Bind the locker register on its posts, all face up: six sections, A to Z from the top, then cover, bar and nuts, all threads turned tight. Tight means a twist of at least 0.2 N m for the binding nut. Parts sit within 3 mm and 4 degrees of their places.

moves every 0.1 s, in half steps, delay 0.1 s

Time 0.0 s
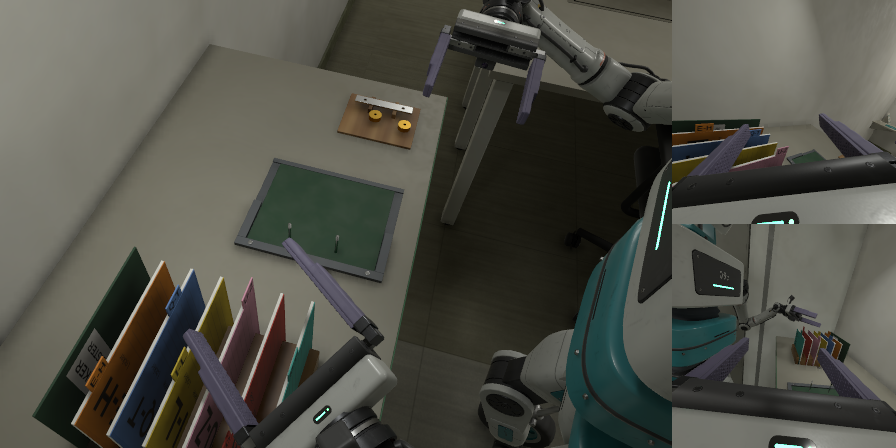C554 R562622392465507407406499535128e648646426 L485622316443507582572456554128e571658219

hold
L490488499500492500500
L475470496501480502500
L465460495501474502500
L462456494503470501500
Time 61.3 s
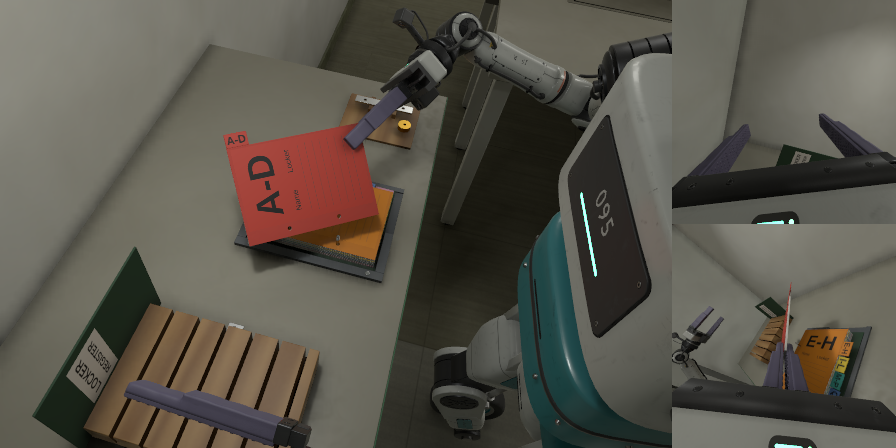C554 R519647394429529436483582555004e636651421 L465609268405504531526456586128e571666228

R532536496465536495500
R532538491464534497500
R531542485463536500500
R529540481467534503500
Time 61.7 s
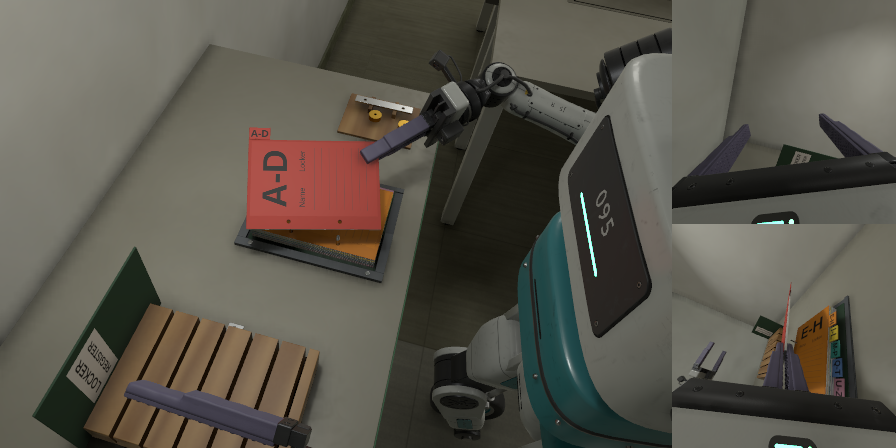C554 R526656394414517453500594533004e652654395 L465609268405504531526456586128e571666228

R524532482474526503500
R517524486479520503500
R510518490486514503500
R505510493492508502500
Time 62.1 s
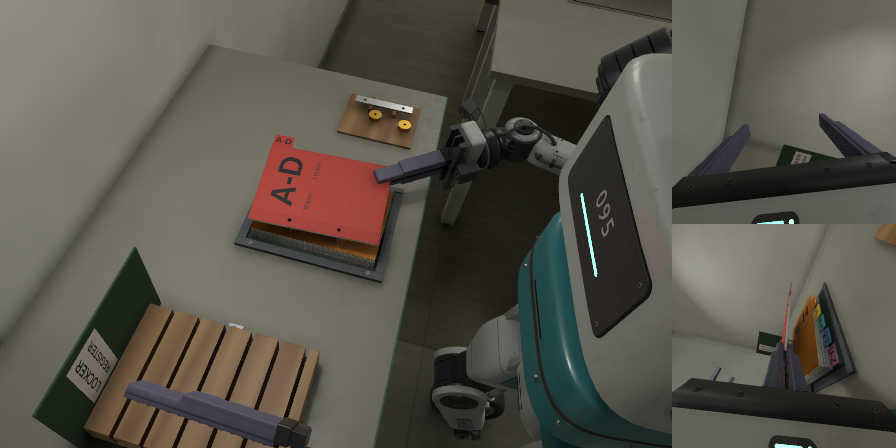C554 R531663390405507471503599512004e658651368 L465609268405504531526456586128e571666228

R502504496
hold
hold
hold
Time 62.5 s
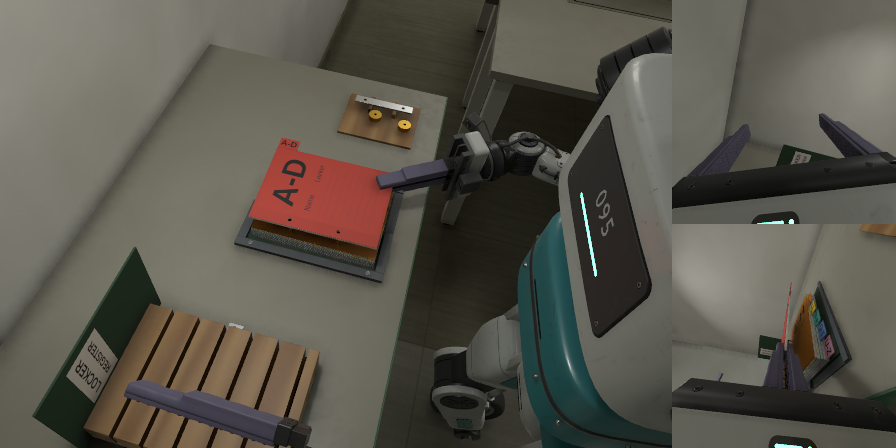C554 R532665389404505474503600509004e658651364 L465609268405504531526456586128e571666228

hold
R500500500499500503500
R500504500
R500508500
R499508498
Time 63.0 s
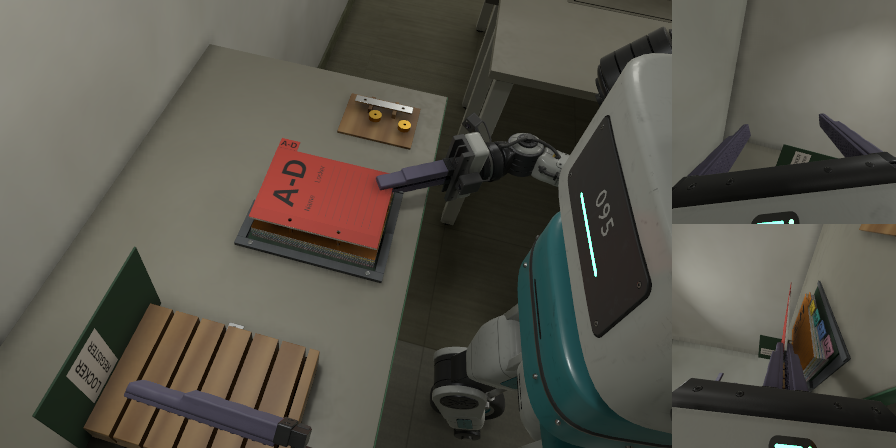C554 R532665389404504474502600508004e658651363 L465609268405504531526456586128e571666228

R499510498
R500510500
R500512500
R500514500
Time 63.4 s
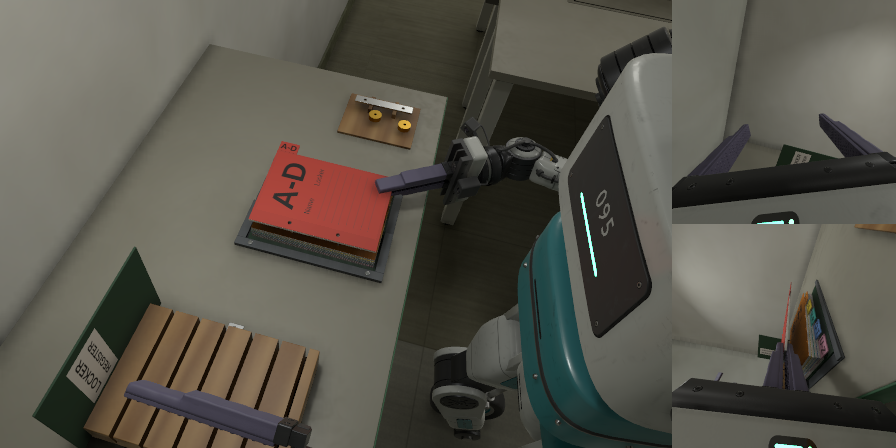C554 R532667389403503474501600508004e657652363 L465609268405504531526456586128e571666228

R500510500
R500504500
hold
hold
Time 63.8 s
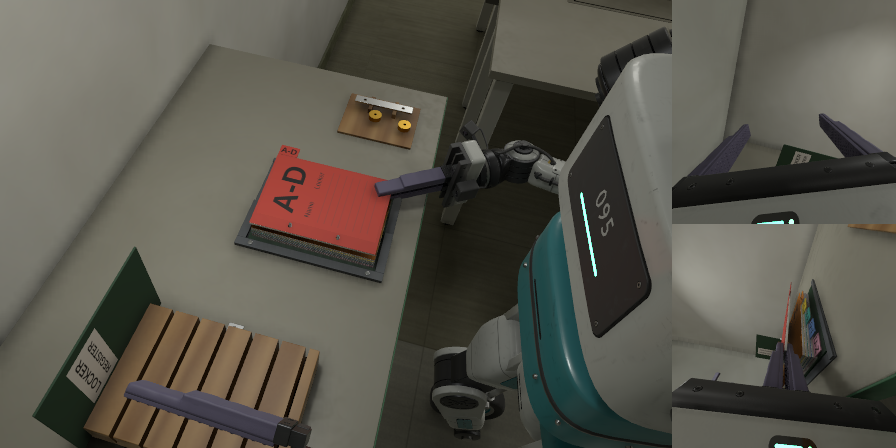C554 R532669389404504474502600508004e656652363 L465609268405504531526456586128e571666228

R499500498500500500512
hold
hold
hold
hold
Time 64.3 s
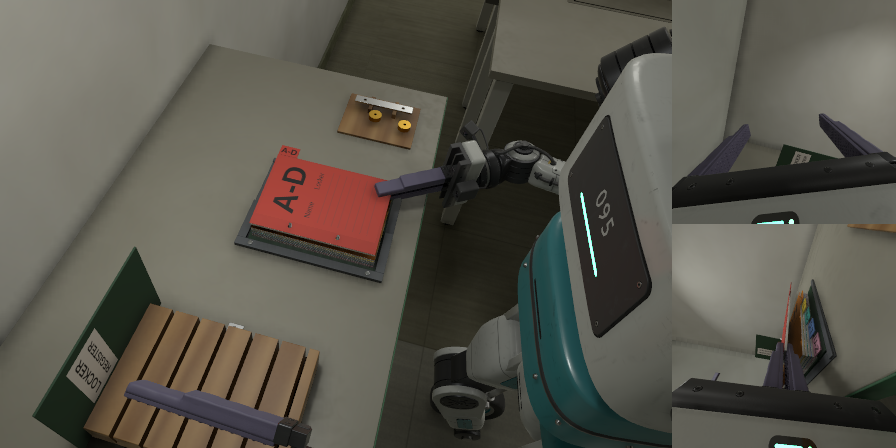C554 R532670389403504474502600508009e657652362 L465609268405504531526456586128e571666228

hold
R505498501
R528498509
R550494515501500502500
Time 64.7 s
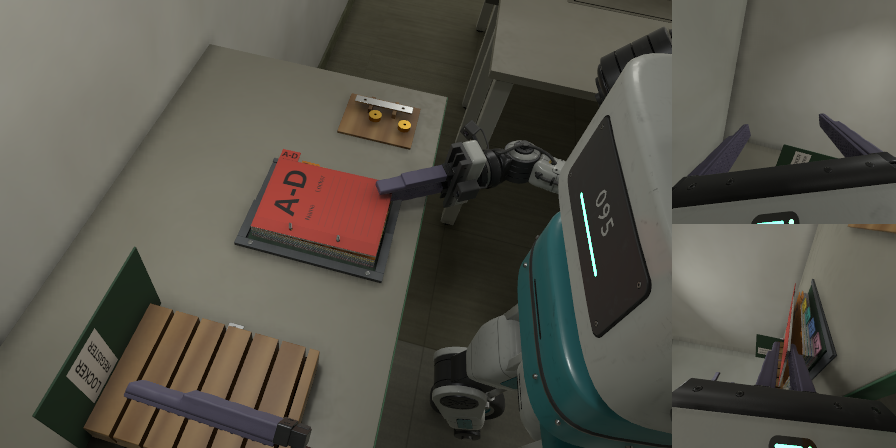C554 R533669389404504474502600508017e657652362 L465609268405504531526456586128e571666228

R566484520506496503500e525470488
R565472518513488506500
R535464510522478515500
R502460499532470521500
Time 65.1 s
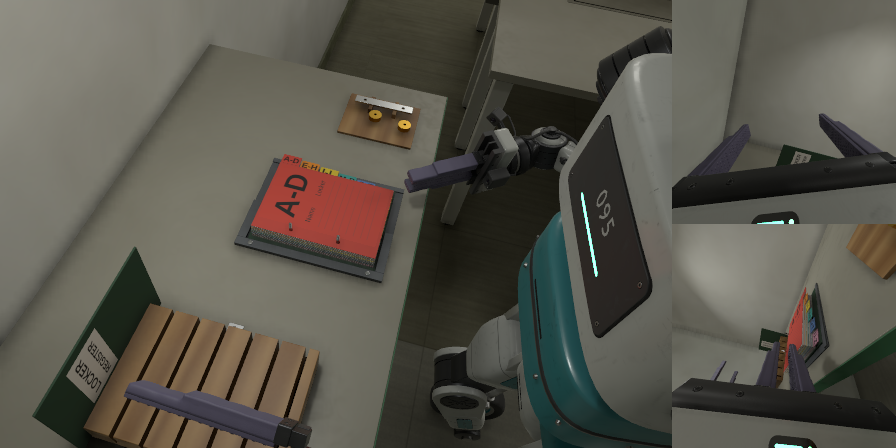C554 R547665392405503468498599516016e662646361 L465609268405504531526456586128e571666228

R477456492538468522500
R465454488538466522500
R453452483536466523500
R439452477535468521500
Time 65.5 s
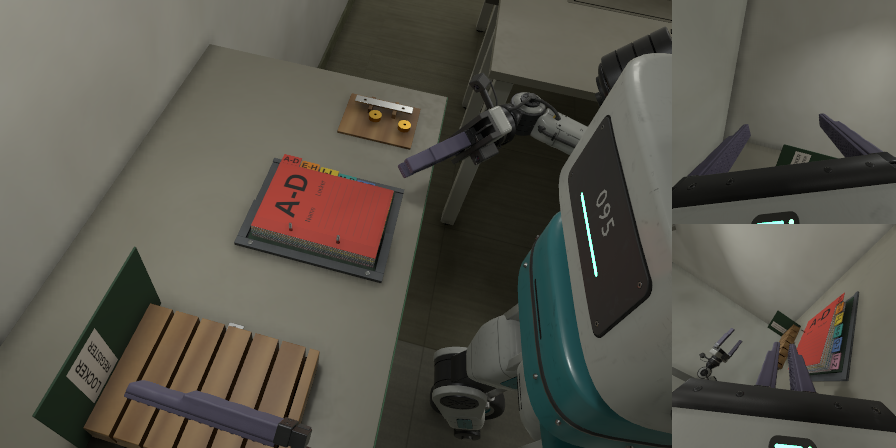C554 R541655391416501446475588540016e658652378 L465609268405504531526456586128e571666228

R424454472537468520500
R414456466537468520500
R406462464535470521500
R399468461532472521500
